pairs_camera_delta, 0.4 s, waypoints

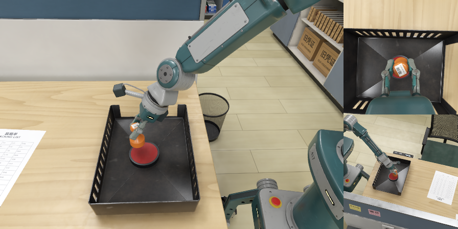R -102 43 623, -56 66 50, -13 -67 73, 28. Base. Camera 563, 3 -74 -67

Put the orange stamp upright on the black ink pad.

position x=+19 y=+24 z=+16 rotation rx=+0.0 ry=-0.3 rz=-0.3 grip=-28 | base forward=+0 left=+0 turn_left=+0.0
